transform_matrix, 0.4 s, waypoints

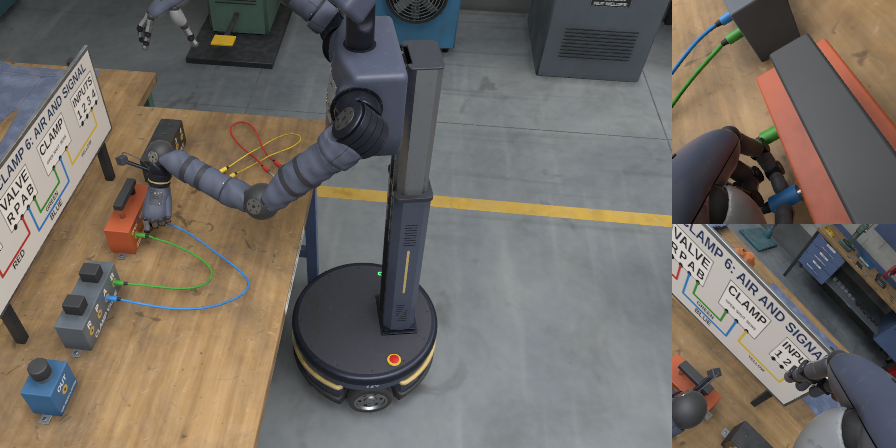R 505 -16 529, 0 0 -100, 100 0 0, 96, tips 15 -12 123, 21 106 124, 4 106 125, -13 107 122, -28 104 102. L 627 93 33, 12 -28 -95, -15 -95 26, 1, tips 17 -35 105, 20 -58 107, 6 -45 63, -10 -44 56, -22 -42 51. Base. Camera 218 1434 1366, -5 -70 -72, -100 8 0
right matrix: 0.001 1.000 0.002 0.505 1.000 -0.001 0.000 -0.016 0.000 0.002 -1.000 0.529; gripper: 0.096; thumb: 0.015 -0.012 0.123; index: 0.021 0.106 0.124; middle: 0.004 0.106 0.125; ring: -0.013 0.107 0.122; little: -0.028 0.104 0.102
left matrix: 0.982 -0.146 0.118 0.627 -0.108 -0.954 -0.279 0.093 0.153 0.261 -0.953 0.033; gripper: 0.001; thumb: 0.017 -0.035 0.105; index: 0.020 -0.058 0.107; middle: 0.006 -0.045 0.063; ring: -0.010 -0.044 0.056; little: -0.022 -0.042 0.051
base: 0.000 0.000 0.000

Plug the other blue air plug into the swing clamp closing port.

right matrix: 0.001 1.000 -0.001 0.508 1.000 -0.001 0.001 -0.017 0.001 -0.001 -1.000 0.528
left matrix: 0.983 -0.140 0.118 0.646 -0.103 -0.957 -0.273 0.085 0.151 0.256 -0.955 0.034; gripper: 0.000; thumb: 0.022 -0.051 0.096; index: 0.022 -0.042 0.097; middle: 0.007 -0.045 0.063; little: -0.021 -0.041 0.051
